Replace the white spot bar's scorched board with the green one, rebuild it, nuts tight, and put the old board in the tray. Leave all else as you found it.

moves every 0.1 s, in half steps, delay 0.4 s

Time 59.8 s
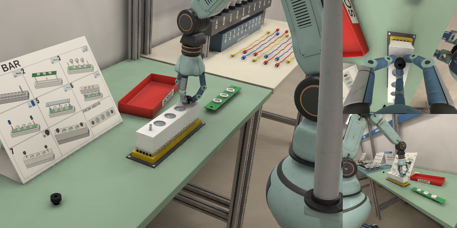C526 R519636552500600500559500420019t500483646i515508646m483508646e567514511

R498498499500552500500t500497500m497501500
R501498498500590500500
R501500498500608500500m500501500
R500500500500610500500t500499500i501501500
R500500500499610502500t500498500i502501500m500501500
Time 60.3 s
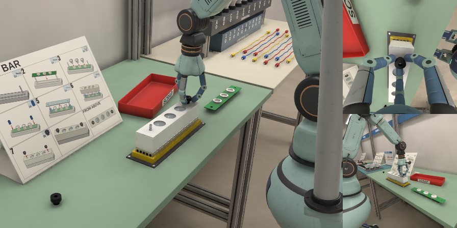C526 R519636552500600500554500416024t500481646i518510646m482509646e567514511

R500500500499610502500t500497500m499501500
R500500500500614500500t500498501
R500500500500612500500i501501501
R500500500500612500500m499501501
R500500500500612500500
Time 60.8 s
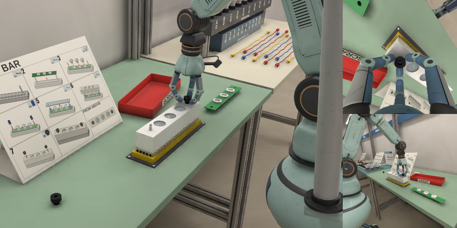C526 R519636552500600499459499409028t500478646i519511646m481511646e567514510

R500500500500612500500t500499500
R500500500500612500500
R500500500500612500500
R500500500499610502500
R500500500500612503500
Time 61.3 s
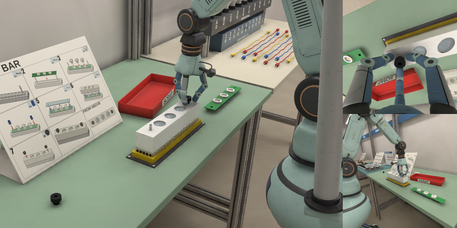C526 R519636552500600500400500490032t500477647i521512647m479512647e567514510

R500500500502610501500
R500498500500612500500
R500500500500612500500
R500500500500612500500
R500500500499612502500
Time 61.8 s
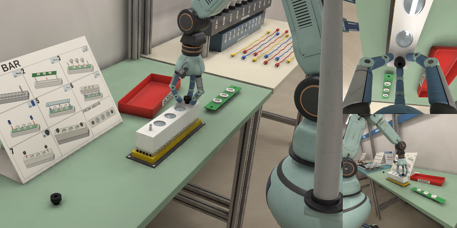C526 R519636552500600500441500581032t500476647i521512647m479512647e567514510

R500500500499612502500
R500500500500610500500
R500500500500612500500
R500500500502612501500
R500498500502612501500
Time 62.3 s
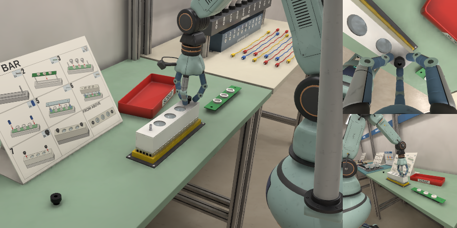C526 R519636552500600500540500592032t500476647i521512647m479512647e567514510

R500498500500610500500
R500500500500610500500
R500500500500604500500t500506500i494496500m506497500
R500500500500564500500t500513500i489493500m511494500
R500500500500514500500m511494500
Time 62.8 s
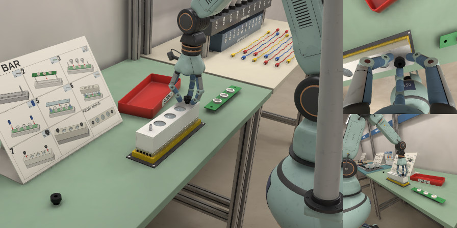C526 R519635552500600500599500511032t500476647i521512647m479512647e567513510

R500500500500456500500t500503498i495497497m505497497
R500502500500412500500t500506495i490494493m511493493
R500502500500392500500t500511492i484490488m517490488
R500500500500388500500i485490490m517491490
R498498499500388500500
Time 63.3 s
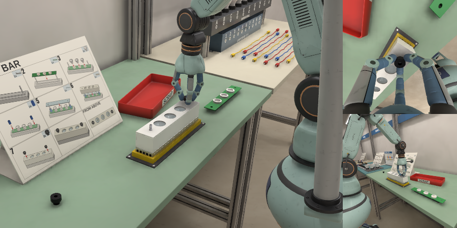C526 R519635552500600500591500459021t500483649i516510649m483510649e567513510

R498498499500388500500i487491492m516492491
R500498500500390500500
R500498500501388498500i486490492
R500498500501388498500
R500498500500388500500
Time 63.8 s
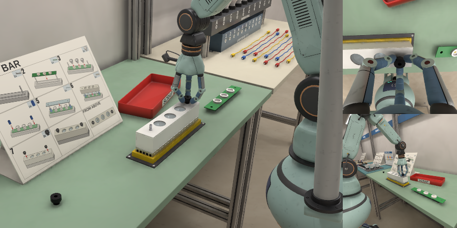C526 R519636552500600500584500555019t500482646i515509646m484509646e567514510

R500498500500388500500
R500498500500388500500
R500498500498388499500
R500498500500388497500
R500498500501388498500
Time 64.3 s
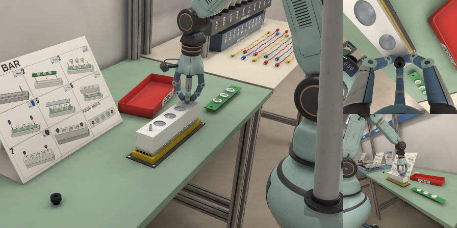C526 R519636552500600500496500600019t500482646i515509646m485509646e567513510

R500498500500388500500
R502498501500390500500
R502498501500388500500
R500498500500386500500
R500498500501388498500
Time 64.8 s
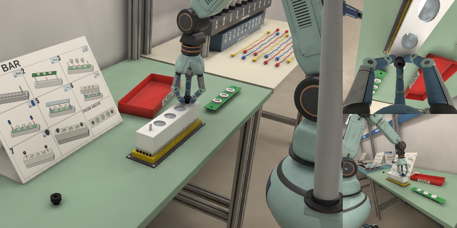C526 R519635552500600500412500547019t500482646i515509646m485509646e567514510

R500498503501388498500
R500498503500388500500
R499498502500388500500m514491492
R499498502501390498500
R499498502501388498500
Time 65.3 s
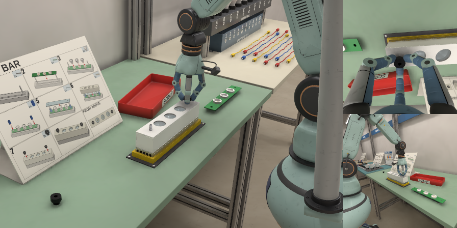C526 R519635552500600500415500447019t500482646i515509646m485509646e567513510

R499498502500388500500i486489492
R499498502500388500500
R499498502500396500500
R499498502500436500500
R499498502502476501500
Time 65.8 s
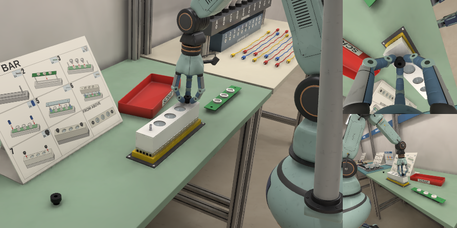C526 R519635552500600500502500400019t500482646i515509646m485509646e567514510

R499498502502496501500
hold
R499498502500500500500t500508496i489492494m511493494
R499498502500498500500t500503499i496497498m504497498
R499498502500496500500t500499500i501500500m499500500
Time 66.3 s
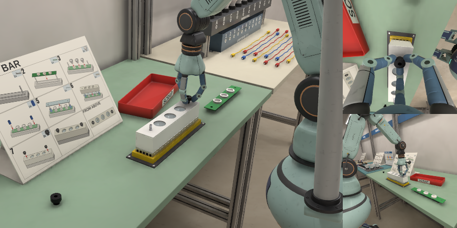C526 R519635552500600500559500419019t500482646i515508646m485509646e567514510

R499498502500500500500t500497500i503501500m498502500
R499498502500512500500t500496500i504501500m497502500
R500500500500550500500
R500500500499590502500t500499500
R501500498499610502500t500499500i502501500m498500500
R500500500500612500500
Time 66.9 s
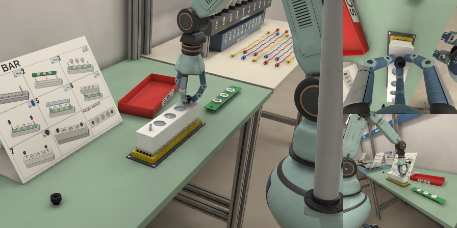C526 R519635552500600500560500420023t500481646i517510647m483510647e567513510

R500502500500610500500t500498501i501501500
R500502500500612500500
R500500500500612500500i500501500
R500500500500612500500
R500500500500610500500
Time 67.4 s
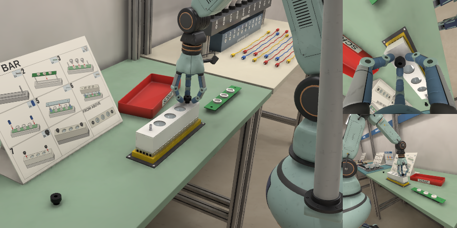C526 R519635552500600500488500401030t500478646i520511647m480511647e567513510

R500500500499610502500
R500500500499612502500
R500500500500612500500
R500500500500612500500
R500500500500612500500
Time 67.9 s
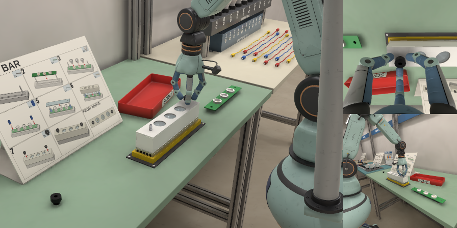C526 R519635552500600500408500460031t500476647i521512647m479511647e567513510

R500500500500612500500
R500500500500610500500
R500500500502610501500
R500500500502612501500
R500500500499610502500
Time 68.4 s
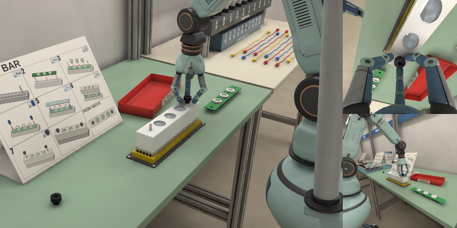C526 R519635552500600500420500560031t500476647i521512647m479511647e567513510

R500500500499612502500
R500500500500612500500
R500500500500610500500
R500502500502610501500
R500500500502612501500
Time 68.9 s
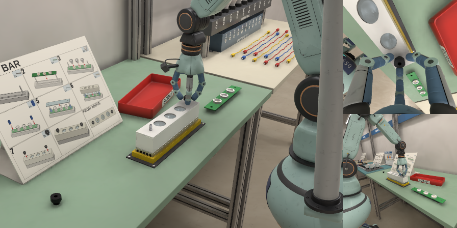C526 R519635552500600500510500599031t500476647i521512647m479511647e567514510

R498500499500612500500
R500500500500610500500
R500500500500612500500
R500500500500604500500t500507500i495497500m506497500
R500500500500566500500t500513500i489494500m511494500
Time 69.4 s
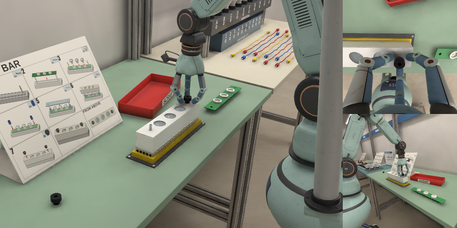C526 R519635552500600500591500541031t500476647i521512647m479511647e567514510

R500500500502514501500t500510500i492495500m509495500
R500500500500456500500t500503498i495497497m505497497
R501502498500412500500t500507494i491494493m511494492
R500502500500392500500t500512492i486491490m516491489
R500500500500388500500i486491491m517492490
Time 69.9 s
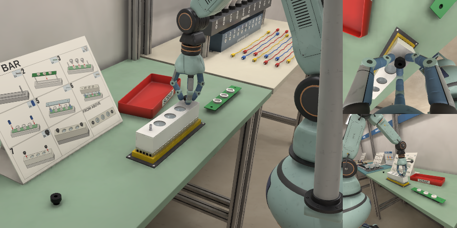C526 R519635552501600500589499454023t500481647i517510647m483510647e567514510

R500498500500388500500
R500498500500390500500m516494491
R502498501500390500500m516494492
R502498501501388498500
R499498502501388498500
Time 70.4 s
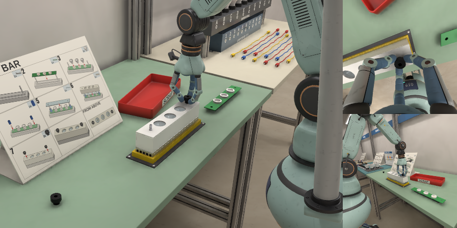C526 R519636552500600500596500526019t500483646i515509646m484507646e567514510

R499498502500388500500
R499498502500388500500
R499498502500390500500
R499498502500390500500i487491493m517495492
R499498502500388500500
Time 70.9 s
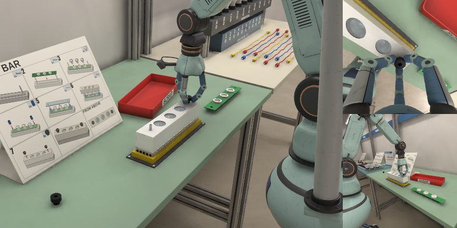C526 R519636552500600500526500596019t500482646i515509646m484507646e567514510

R499498502501388498500
R499498502501390498500
R499498502500388500500
R499498502500388500500
R499498502500388500500
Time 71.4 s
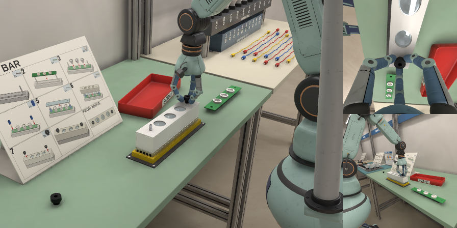C526 R519636552500600500430500571019t500482646i515509646m484508646e567513510

R497498500501390498500
R498498499501390498500
R500498500500388500500
R500498500500390500500
R500498500500388500500
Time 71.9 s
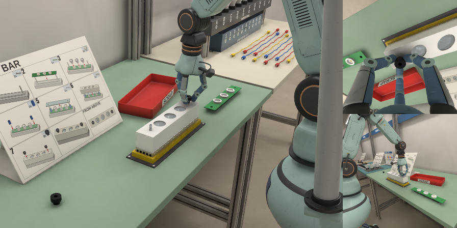C526 R519635552500600500403500475019t500482646i516509646m485508646e567513510

R500498500501388498500i486491492m515494492
R500498500501388498500
R500498500500390500500
R500498500500396500500
R500498500500436500500
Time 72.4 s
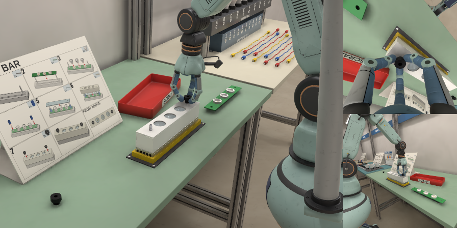C526 R519635552500600500471499404019t500483646i516509646m485508646e567514510

hold
Rt500509496i488491493m513495494
Rt500507497i491493495m511496495
hold
hold
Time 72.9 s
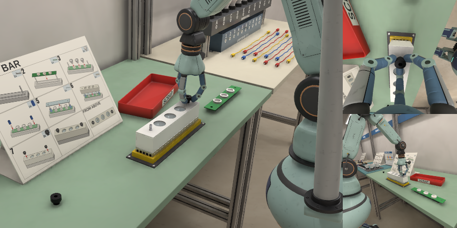C526 R519635552500600500557500418019t500483646i516509646m485508646e567514510

R502496501
hold
Rt500508496i490493494
Rt500510496i488492493m514495493
Rt500511495i486491492m515494492
Rm516493491
R500496500500496500500t500506497i493495496m508496496
R500496500500494500500t500499500i500499500m500500501
Rt500497500i502501500m498501500
R502498501500502500500t500496500i504502500m497502500
R502500501500528500500t500496500m497502499
R500500500500570500500
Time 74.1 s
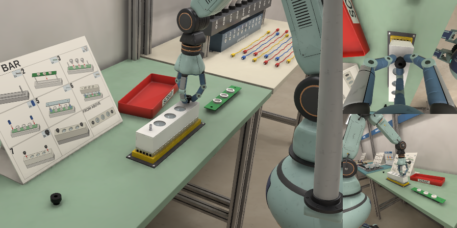C526 R519635552500600500559500419019t500483646i516509646m484509646e567514510

R500500500500598500500
R500500500500606500500t500499500m499501500
R500500500500608500500t500499500
R500500500500606500500
R500500500500608500500
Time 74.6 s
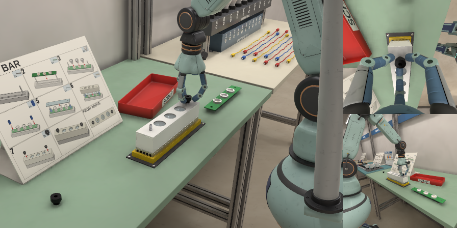C526 R519635552500600500538500408029t500478646i520511646m480511646e567513510

R501500498500608500500i501501500
R500500500499608502500
R500500500500606503500
R500500500500606500500
R500500500500608500500
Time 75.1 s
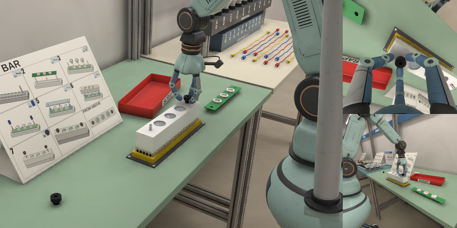C526 R519635552500600500444500417031t500476646i520511646m480511646e567513510

R500500500500608500500
R500500500500608500500
R500500500500608500500
R500500500499606502500
R500500500500608503500
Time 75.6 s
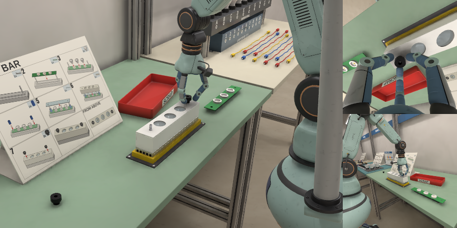C526 R519635552500600500400500503031t500476646i521512646m480512646e568513510

R500500500500610500500
R500500500500608500500
R500500500500606500500
R500500500500584500500t500511500i490494500m510495500
R500500500500540500500
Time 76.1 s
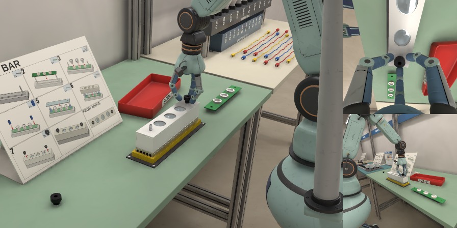C526 R519635552500600500449500586031t500476646i521512646m480512646e568513510

R500500500500486500500t500511500i490494500m510495500
R500500500502432501500t500502497i499499497m502498497
R499502502500400500500t500507494i492495493m509495493
R499502502500392500500t500512492i487491490m515492489
R499500502500392500500t500511494m515493491
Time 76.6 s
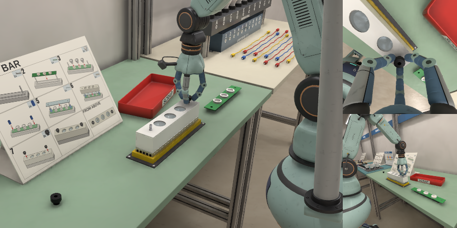C526 R519635552501600500525500597021t500481648i516509647m484509647e567513510

R500498500500392500500i488491493m514495492
R500498500500392500500m514495493
R500498500500392500500
R500498500501394498500m514495493
R500498500501392498500
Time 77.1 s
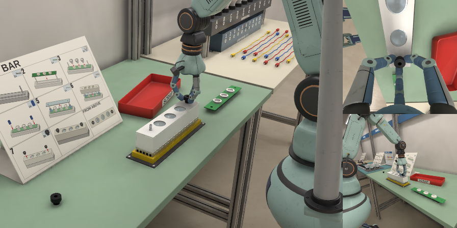C526 R519635552500600500446500584019t500482646i515510645m484507645e567513510

R500498500500392500500
R500498500500392500500i488490493m514495493
R500498500501394498500
R500498500501392498500
R500498500500392500500
